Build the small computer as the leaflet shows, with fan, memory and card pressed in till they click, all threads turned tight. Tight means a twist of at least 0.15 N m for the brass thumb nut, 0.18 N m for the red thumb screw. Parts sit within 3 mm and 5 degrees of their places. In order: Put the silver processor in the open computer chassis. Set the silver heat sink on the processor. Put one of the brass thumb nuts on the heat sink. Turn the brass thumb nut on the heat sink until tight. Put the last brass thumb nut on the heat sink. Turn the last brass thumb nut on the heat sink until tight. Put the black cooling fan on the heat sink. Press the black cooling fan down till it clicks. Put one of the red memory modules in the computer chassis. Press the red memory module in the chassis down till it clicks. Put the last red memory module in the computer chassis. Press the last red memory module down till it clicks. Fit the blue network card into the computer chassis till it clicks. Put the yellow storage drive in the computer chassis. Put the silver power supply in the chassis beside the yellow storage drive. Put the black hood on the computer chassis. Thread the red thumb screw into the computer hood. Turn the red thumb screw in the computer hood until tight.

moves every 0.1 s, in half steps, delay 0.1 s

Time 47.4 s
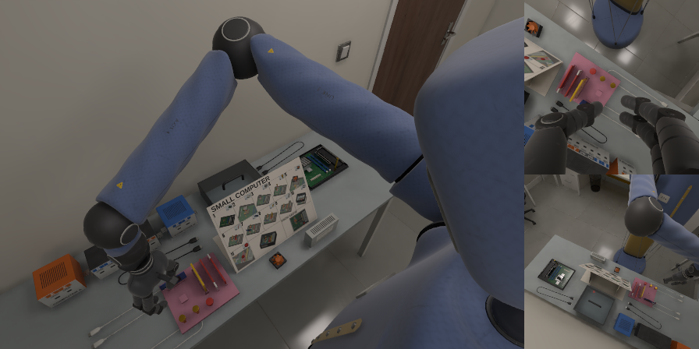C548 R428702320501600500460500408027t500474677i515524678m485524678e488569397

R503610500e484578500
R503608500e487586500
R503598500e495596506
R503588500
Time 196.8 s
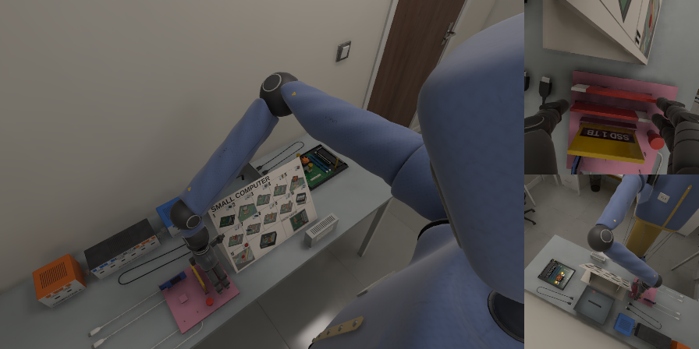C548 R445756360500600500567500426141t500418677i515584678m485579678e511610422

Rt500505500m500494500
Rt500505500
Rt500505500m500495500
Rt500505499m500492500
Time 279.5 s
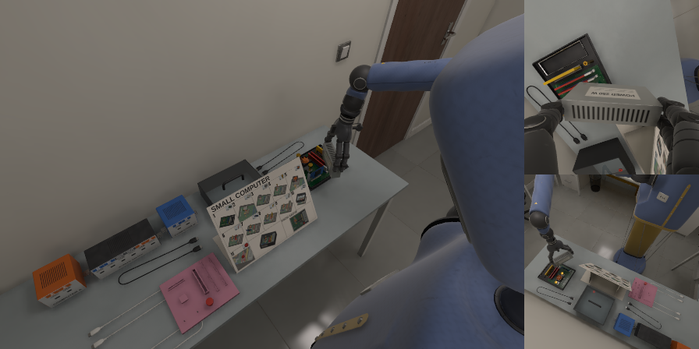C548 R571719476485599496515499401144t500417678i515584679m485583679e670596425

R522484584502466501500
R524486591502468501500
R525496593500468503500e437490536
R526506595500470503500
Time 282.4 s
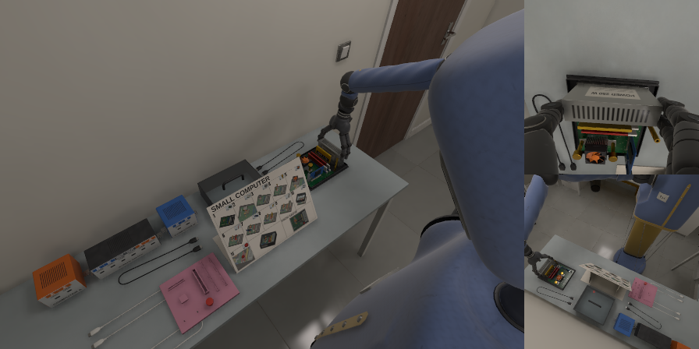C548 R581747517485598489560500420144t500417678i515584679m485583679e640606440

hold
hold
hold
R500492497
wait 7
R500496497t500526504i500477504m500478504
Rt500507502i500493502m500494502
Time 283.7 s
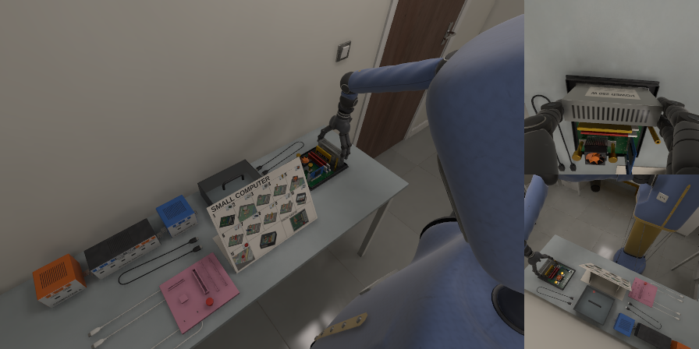C548 R581747517485598488560500420144t500417678i515583679m485583679e639606440

Rt500499500i500501500m500501500
Rt500498500i500503500m500503500
R501494496t500498501i500503501m500503501
Rt500497501i500503501m500504501
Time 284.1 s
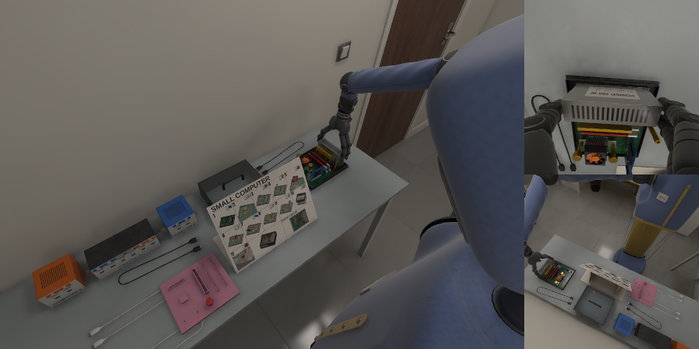C548 R581747517485598488560500420150t500413677i515586678m485585678e639606440

Rt500496500i500503500m500503500
Rt500496499
Rm500501499
Rt500499500
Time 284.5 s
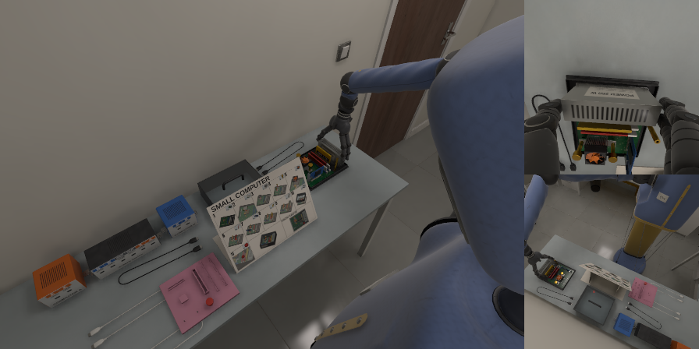C548 R581747517485598489560500420152t500409677i515589679m485589679e639606440

hold
Rt500501500
hold
R500494497i500501500
R498482496
R498470496
R500464497
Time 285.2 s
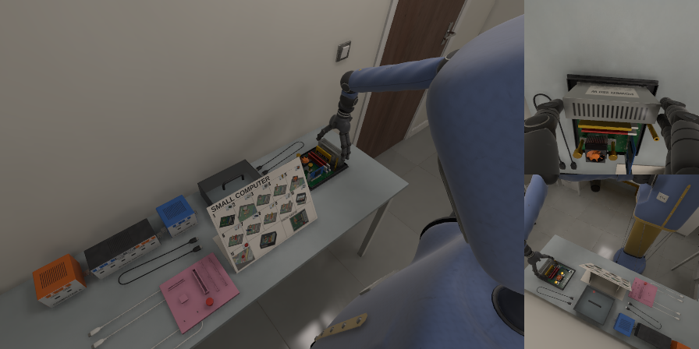C548 R580745517485598489560500420152t500408677i515591678m485590678e640605440

R501464498
R500476497
hold
hold
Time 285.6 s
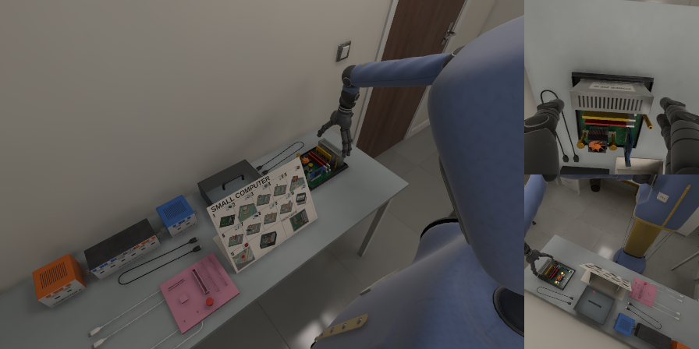C548 R581739517485598489560500420152t500408676i515591678m485590678e642602439

hold
R498474496t500505500i500495500m500495500
R493450492501500498500t500512500i500488500m500488500
R470438480508500499500t500512500m500488500
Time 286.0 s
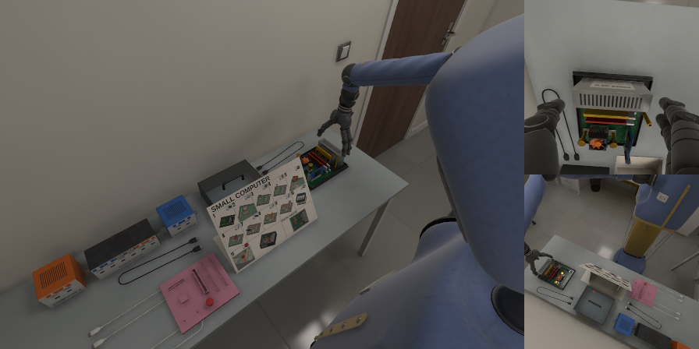C548 R580736517485598489560500420152t500411677i515587679m485587678e642602439

R444438467514502499500t500510500i500490499m500489500
R424448457518502500500t500507500i500490500m500489500
R413462452523502500500t500506500i500489500m500489500e518486491
R409476450526502500500t500506500i500489500m500489500
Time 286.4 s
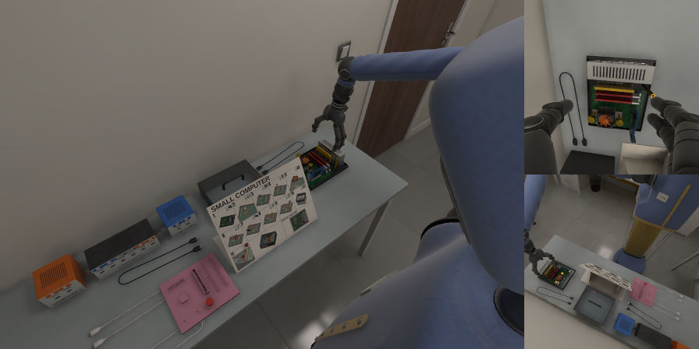C548 R568725510485599501559510420125t500425677i515573678m485571678e650597436

R405480449527502501500t500506500i500489500m500489500
R406486447529502503500t500507500i500489500m500489500
R408488446529502503500t500508500i500489500m500489500
R406490444527502501500t500508500i500489500m500488500e462500518
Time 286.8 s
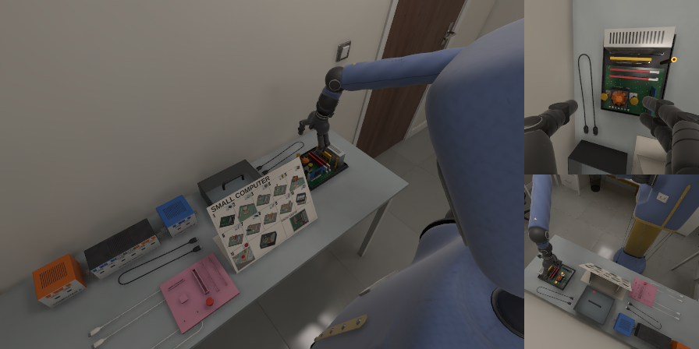C548 R550722501485597520558525422107t500431677i515561678m485560678e651596436

R405492446524502502500t500509500i500489500m500488500e450498521
R405494449522502502500t500509500i500488500m500488500e440506526
R407496450519500502500t500509500i500488500m500488500e433506525
R407494450515500504500t500509500i500488500m500488500e427502526
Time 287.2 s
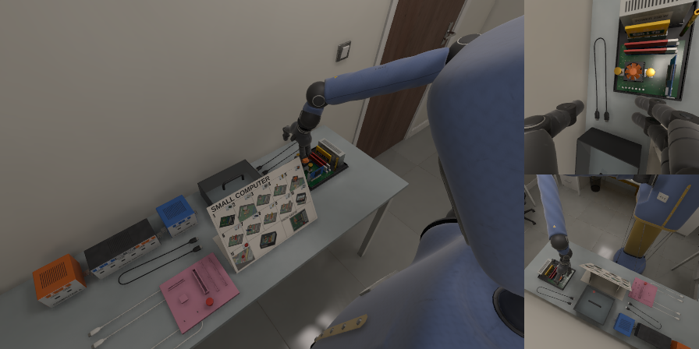C548 R527721489484591539556541428079t500443677i515546678m485544678e641596440

R408494448509500505500t500509500i500488500m500488500
R408494448505500504500t500511500i500487500m500487500
R408494451502500504500t500512500i500488500m500494500
R407494450497500503500t500512500i500494500m500494500e415506519
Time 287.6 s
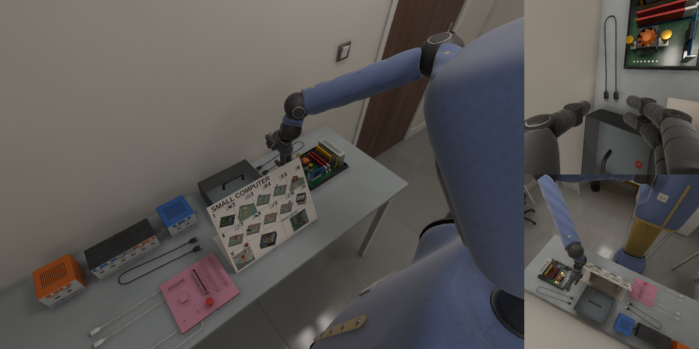C548 R506720478481587545555547431053t500455677i515531678m485530678e623596445

R407496450495498503500t500513500i500496500e416502514
R405498452493498505500m500499500e419502511
R407500453492498504500t500508498i500492498m500493498
R410500452492498504500t500504500i500499500m500499500
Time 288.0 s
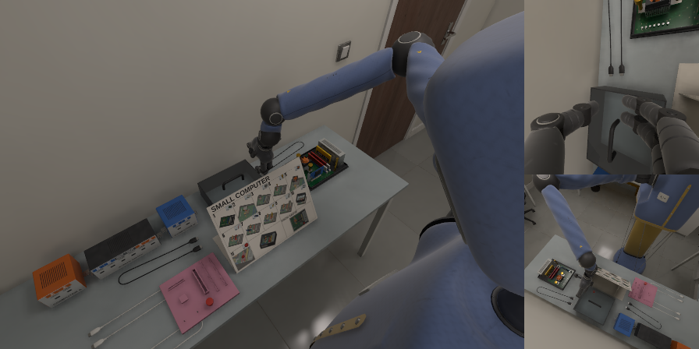C548 R486720467479589541554546429035t500469677i515526678m485526678e604596448

R411502454492498504500t500508498i500495499m500495499
R420506458492498504500t500502501i500503501m500502501e432512501
R437512464495500503500e443514500
R456514475496500502500i500503500e462518500
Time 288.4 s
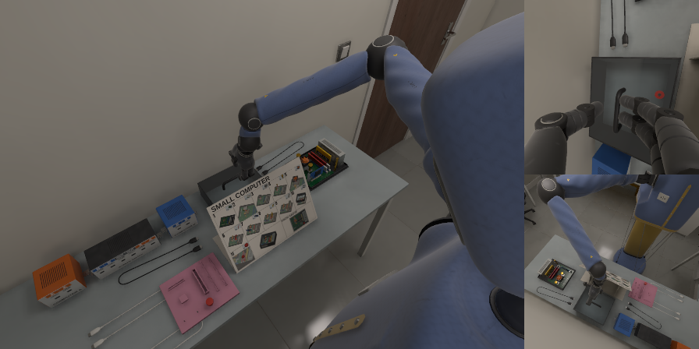C548 R468722458477591535554542427026t500474676i515523678m485523678e587598448

R473514483t500499500e474516500
R486506491m500501500
R497500495
hold
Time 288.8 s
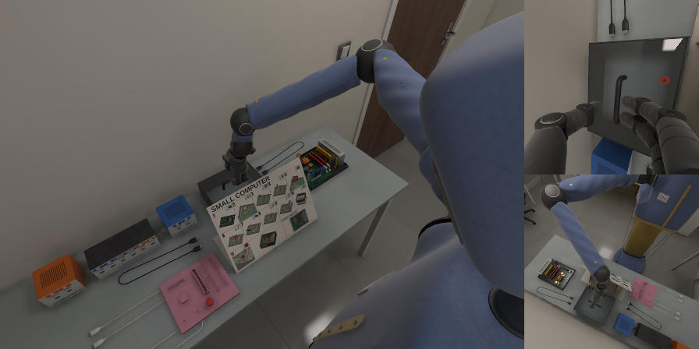C548 R462725455476591534554541427029t500473677i515525678m485525678e580601448

hold
hold
R497508497
R494520501
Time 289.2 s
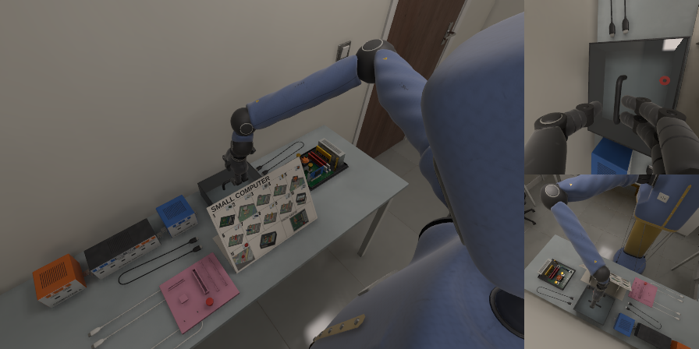C548 R462725455476591534554542427030t500473677i515525678m485525678e580601448

R494528501500500503500
R498530499
R501526498
R501516498
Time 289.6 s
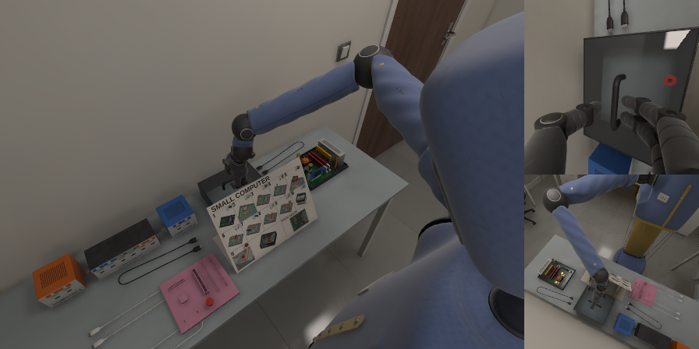C548 R461732456475591534553542426030t500473677i515525678m485525678e579605448

R500506497
hold
hold
hold
R500498497t500505500i500496500m500494500
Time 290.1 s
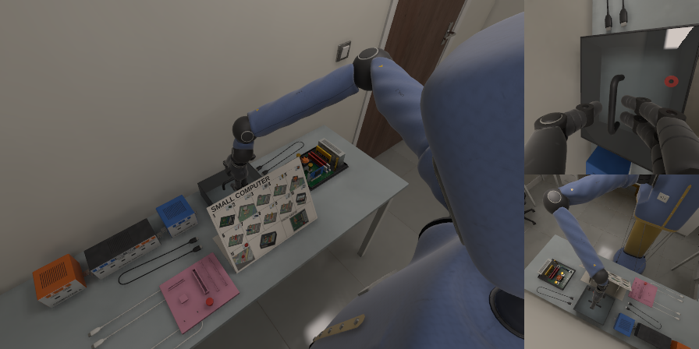C548 R462734456475591534553542427030t500473677i515525678m485525678e579606447

hold
Rt500505500i500496500
Rt500505500i500496500m500494500
Rt500505500i500496500m500494500
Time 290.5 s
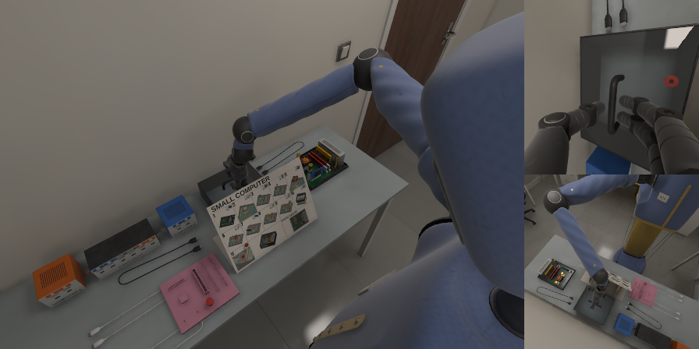C548 R462734456475591534553542427020t500478677i515521678m485520678e579607447

Rt500505500i500496500m500494500
Rt500505500i500496500m500494500
Rt500505500i500496500m500499499
Rt500501500i500496500
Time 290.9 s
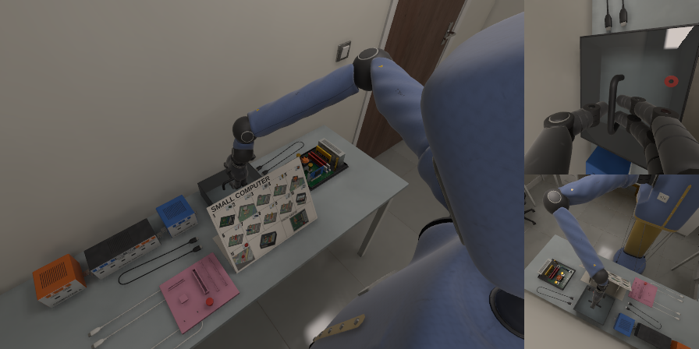C548 R462734456475591534553542427010t500484677i515517678m485515679e579607447

Ri500495500m500500499
Rt500507497i500496498m500492498
Rt500514494i500492496m500487496
Rt500519491i500488494m500484494
Rt500518492
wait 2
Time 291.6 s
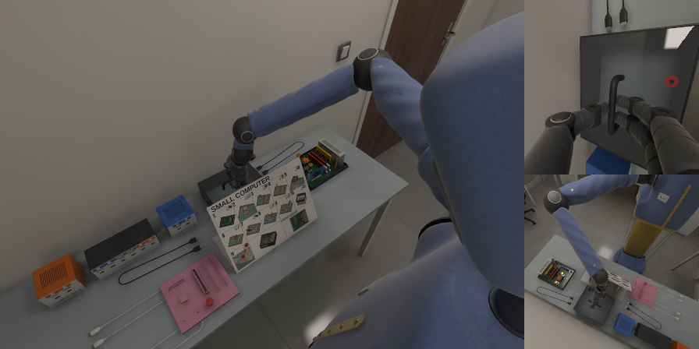C548 R461734456475591534553542427006t500486676i515514677m485514678e579607447

R506476499
R512458507e517474504
R531448525
R552446540
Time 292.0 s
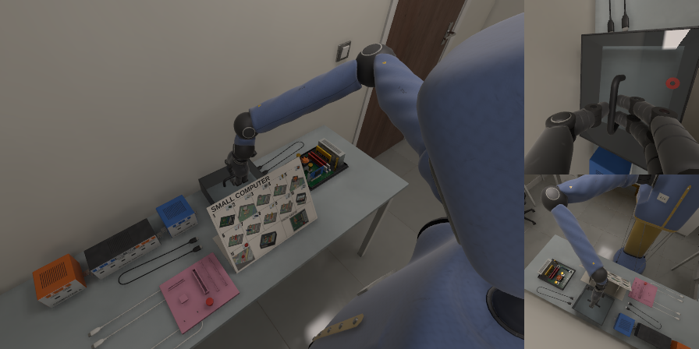C548 R463729458475591534553542427006t500486676i515515678m485514678e581604448

R568450555
R578458563
R578466566e583482496
R578468566e580482493
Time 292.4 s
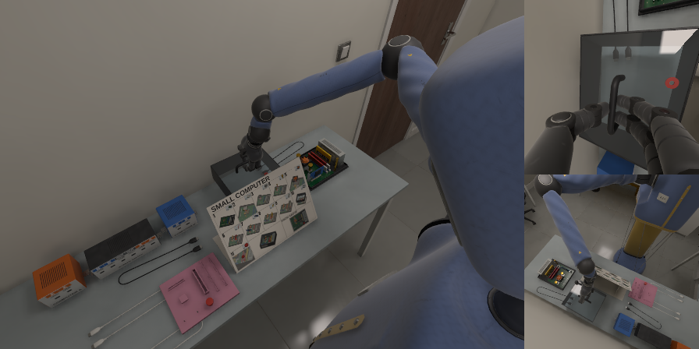C548 R479721471475591534553542427006t500486676i515515678m485514678e598599448

R580468563e583488490
R585470557e585494487
R591468550e589494482
R593466547
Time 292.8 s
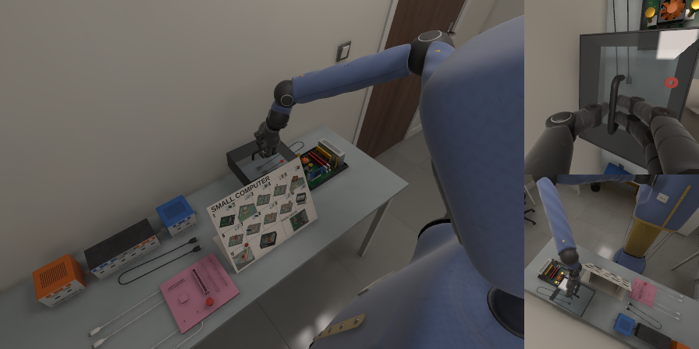C548 R497715485475591534553542427006t500486676i515515678m485514678e617595446

R597470540
R597468533500498500500
R601468525e591494468
R603468522e586496467
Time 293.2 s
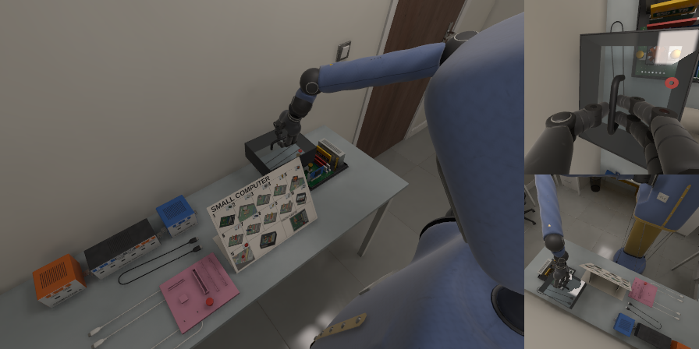C548 R518709495474591533554542427006t500486676i515515678m485514678e637594441

R601470515e584500463
R603472509e585502458
R605474508e587504453
R605478508t500516493i500486495
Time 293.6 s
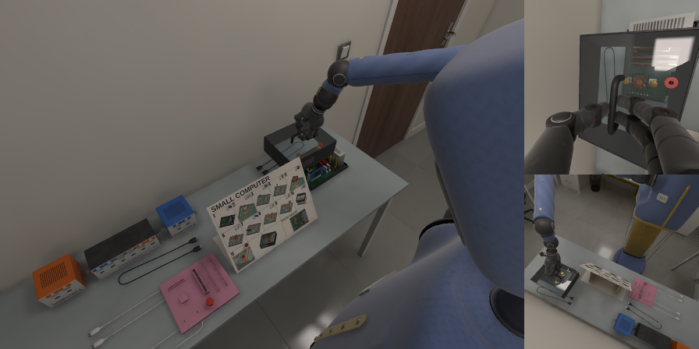C548 R538705499474591534554542427006t500486676i515515678m485514678e658593432

R593488506501500498500
R576498505
R547510502
R523516500
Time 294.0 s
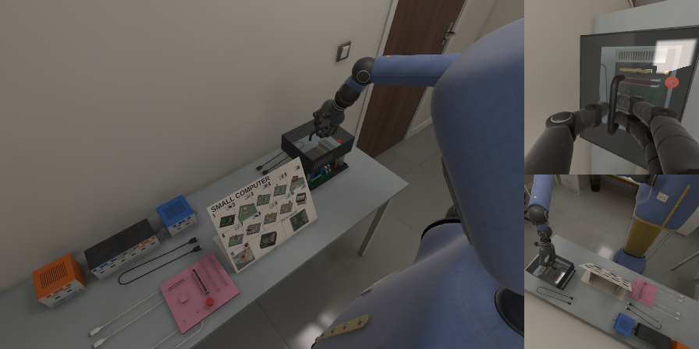C548 R560704501474590534554543427006t500486676i515515678m485514678e673596423

R507510498
hold
R501492496
hold
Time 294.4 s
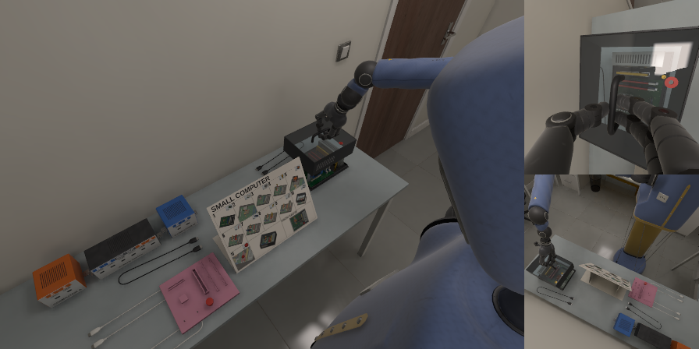C548 R561707502475591534554542427006t500486676i515515678m485514678e675597422

hold
hold
hold
hold
R498508499
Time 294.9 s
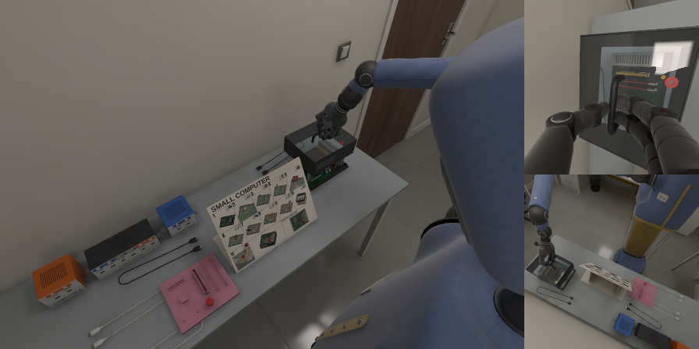C548 R562707502475591534554543427006t500486676i515515678m485514678e675597422

R498526499498498499500
R498544499497496497500
R498554499498496496500
R498554496e476504520
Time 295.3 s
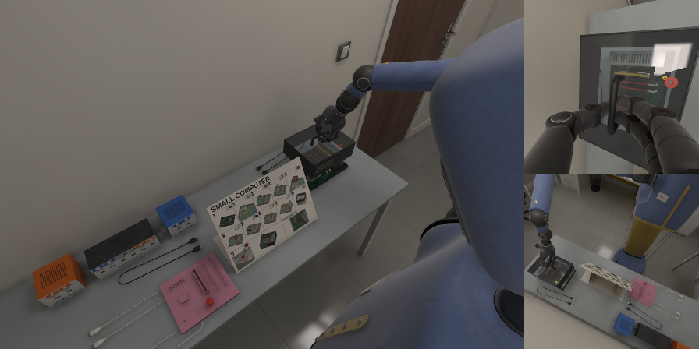C548 R561713502475591532556541428006t500486676i515515678m485514678e673598424

R501546496e483504512
R501530496500500500500
R502520494
R500504497
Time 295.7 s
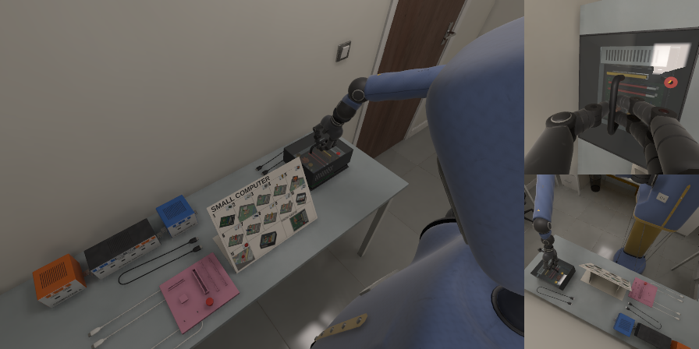C548 R561725502476592531557539428006t500486676i515515678m485514678e669599426

hold
hold
hold
hold
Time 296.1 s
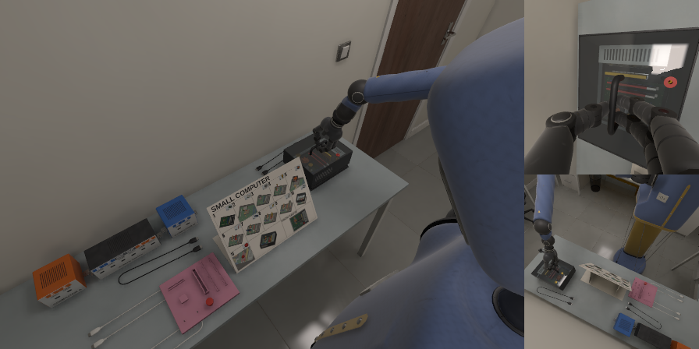C548 R561727502476592531557540428006t500486676i515515678m485514678e668599427

R501494496
R501498496t500515493i500486493
R501500496
R501502496
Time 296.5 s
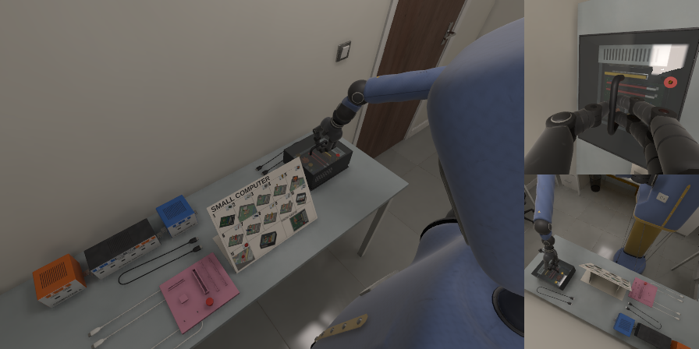C548 R561727502476592531557540428006t500486676i515515678m485514678e668599427

R501502496
R500502497
R500502497
R500502497
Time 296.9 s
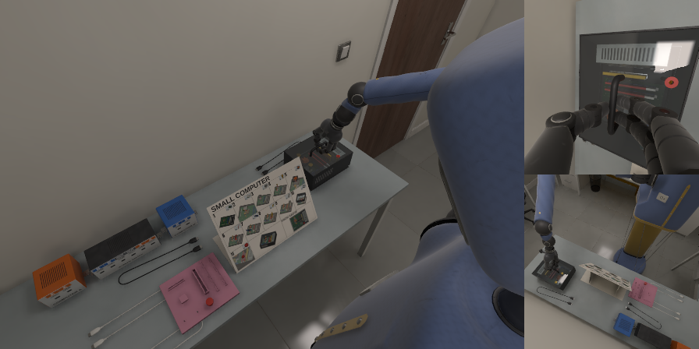C548 R561729502476592531557540428006t500486676i515515677m485514678e668600427

R500502497
R498500496
R499502494
R501502496
